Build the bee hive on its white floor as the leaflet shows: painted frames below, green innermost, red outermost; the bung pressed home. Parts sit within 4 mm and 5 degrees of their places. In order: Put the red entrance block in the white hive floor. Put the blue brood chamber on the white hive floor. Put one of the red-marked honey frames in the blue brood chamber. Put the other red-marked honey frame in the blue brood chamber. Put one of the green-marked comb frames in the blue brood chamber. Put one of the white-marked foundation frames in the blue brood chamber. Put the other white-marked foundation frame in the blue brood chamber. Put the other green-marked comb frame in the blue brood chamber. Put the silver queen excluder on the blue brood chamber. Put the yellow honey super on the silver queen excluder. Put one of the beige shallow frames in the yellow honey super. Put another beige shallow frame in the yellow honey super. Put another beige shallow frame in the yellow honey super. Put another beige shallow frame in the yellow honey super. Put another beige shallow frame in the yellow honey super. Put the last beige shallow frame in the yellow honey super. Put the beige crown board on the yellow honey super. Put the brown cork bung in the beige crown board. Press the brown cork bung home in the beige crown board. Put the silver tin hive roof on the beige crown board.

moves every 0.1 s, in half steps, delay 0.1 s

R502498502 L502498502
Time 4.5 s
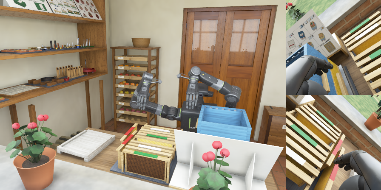C516 R506623610500600500472500404096t515488623i521606624m504606625r487607622l472604602e487637672 L577608573500600500528500596096t515512623i521394624m504394625r487393622l472396602e655594588

hold
Li501500500r500511501l500502501
L504498502i502500500m501500500r500542494l502524507
Li502500500m502500500r502563467l506554496
R504496502 Lr503551448l507561468
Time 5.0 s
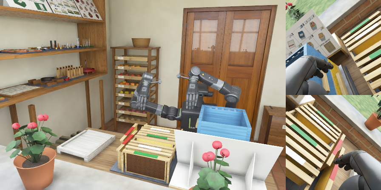C516 R505624610500600500472500404096t515488623i521606624m504606625r487607622l472604602e487637672 L577608573500600500528500596096t515512623i522395624m505394625r487423620l473411608e655594588

Lr502523457l505538455
Ll501510465
Ll500499484
Lr500500498
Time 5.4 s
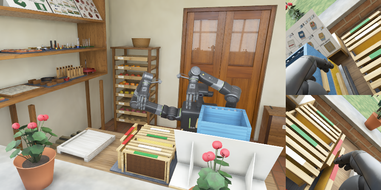C516 R506623610500600500472500404096t515488623i521606624m504606625r487607622l472604602e487637672 L577608573500600500528500596096t515512623i523394624m506394625r490460571l478461564e655594588

Lr500499496l501500497
Ri501500500r500489501l500498501
Ri502500500m501500500r500458494l502476507 Lr500500498
Ri502500500m502500500r502437467l506446496 Lr500500499
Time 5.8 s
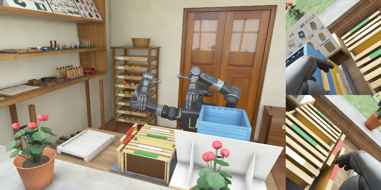C516 R506623610500600500472500404096t515488623i522605624m504606625r487599622l472602603e487637672 L577608573500600500528500596096t515512623i523394624m506394625r490460567l479461560e655594588

Rm502500500r503450447l507439468
Rr502477457l505462455
Rl501489465
Rl500500486
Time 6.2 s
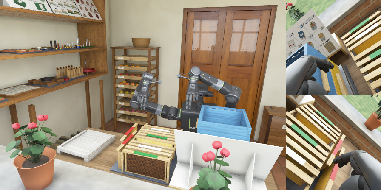C516 R506623610500600500472500404096t515488623i523606624m506606625r490540572l479538570e487637672 L577608573500600500528500596096t515512623i523394624m506394625r490460567l479461560e655594588

Rr500500498l501500497
R502494502r500500498l501500498 L504494502
R502486504r500500498e500492504 L505486506e494498497
R505474506498500500500r500500498l500500498e501480506 L505474508498500500500e489492495
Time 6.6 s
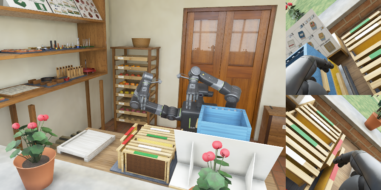C516 R506623610500600500472500404096t515488623i523606624m506606625r490539569l479538562e487636672 L577607573500600500528500596096t515512623i523394624m506394625r490460567l479461560e655594587

R505464508r500500498e501470508 L505464508e489482495
R505456506l500500499e503462508 L505456506e490472499
R504450504r500501499l500501499e502454504 L502450504e490466503
R504442502r500501499e504448502 L502442504e489460507
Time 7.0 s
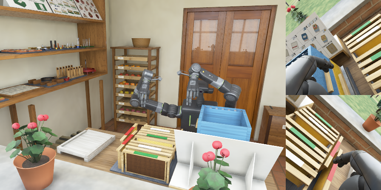C516 R506616611500600499472499404096t515488623i523606624m506606625r490539567l479538560e487629673 L578600574500600499528501596096t515512623i523394624m506394625r490460567l479461560e653589587

R502438502500500502500e504446502 L502438502e489458511
R502440502e504446504 L504440502e491456511
R504444502e505448506 L502446500498500502500e493458511
R504452500e505454508 L502454502e495462509
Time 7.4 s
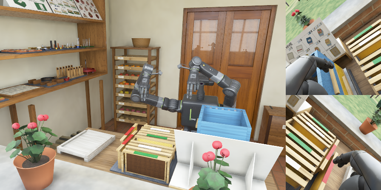C516 R506605611500600499472499404096t515488623i523606624m506606625r490540566l479539560e488618673 L578588575500600499528501596096t515512623i523394624m506394625r490460567l479461560e652580589

R502456500e503458508 L502456500e495464509
R502456500e503460510 L504458500500500500500e495462509
R502456502e503458510 L502458500e495462509
R504452502e503456506 L502454502e493460511
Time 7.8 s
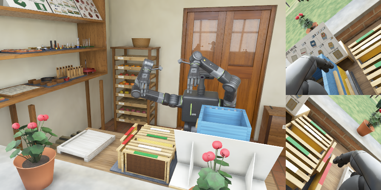C516 R506596611500600499472499404096t515488623i523606624m506606625r490540566l479539560e489609674 L578580574500600499528501596096t515512623i523394624m506394625r490460567l479461560e652573591

R504452500e503456506 L502454502e493460509
R502450500e503454506 L504450500e493460509
R502454500e503456508 L504454498e495460509
R502456500e503460506 L504456500e493462509
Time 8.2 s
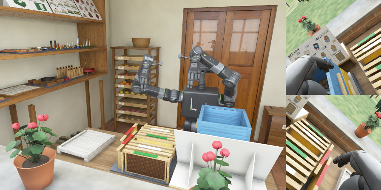C516 R506587611500600499472499404096t515488623i523606624m506606625r490540566l479539560e490600675 L578571574500600499528501596096t515512623i523394624m506394625r490460567l479461560e651566592

R502458498e502460504 L502458500e493464509
R502454500e502460502 L502456500e493464507
R504456500e502460504 L502458500e492462505
R504454500e502458504 L504456500502500500500e492462505
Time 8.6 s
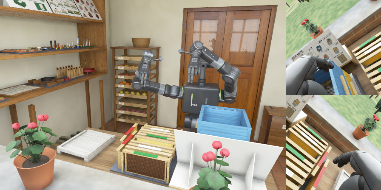C516 R506579611500600499472499404096t515488623i523606624m506606625r490540566l479539560e491592675 L577563574500600499528501596096t515512623i523394624m506394625r490460567l479461560e650559593

R504454498500500500500e502456504 L504456500e493460507
R502452498e502456500 L504454498e491462507
R502458500e502462502 L502458498e492464505
R502456500e502462500 L502456498e490464503
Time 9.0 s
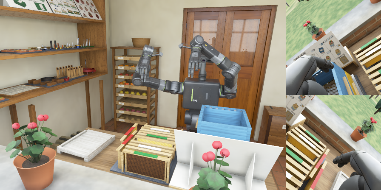C516 R506571610500600499472499404096t515488623i523606624m506606625r490540566l479539560e491583675 L577555574500600500528500596096t515512623i523394624m506394625r490460567l479461560e649552594

R502456500e500460500 L502456500e492464503
R504452498e502458498 L502454500e490462503
R504456500e500460498 L504458500e490464501
R504454500e502460496 L504456500e488466501
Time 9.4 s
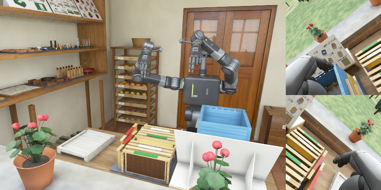C516 R506563610500600499472499404096t515488623i523606624m506606625r490540566l479539560e491575674 L577547573500600500528500596096t515512623i523394624m506394625r490460567l479461560e648545594

R502460500502500500500e500464498 L504460500e490468499
R502466500e498468500 L502468500e494470497
R502476500e498478502 L502476500e497474494
R502486500e498490500 L504486500e498484496
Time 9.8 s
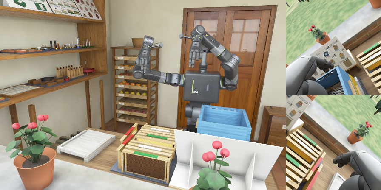C516 R506556610500600500472500404096t515488623i523606624m506606625r490540566l479539560e491569674 L577540573500600500528500596096t515512623i523394624m506394625r490460567l479461560e647539593

Re498500498 L504494500e498494500
R504496502
L504496504500500500500
L504496504
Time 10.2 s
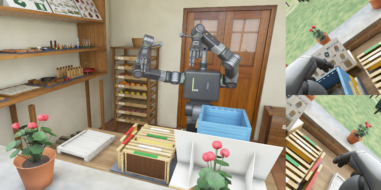C516 R505555610500600500472500404096t515488623i523606624m506606625r490540566l479539560e491569673 L577539573500600500528500596096t515512623i523394624m506394625r490460567l479461560e648538593

hold
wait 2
R506498501500500498500
R508500503502502496500
R512502503501504492500
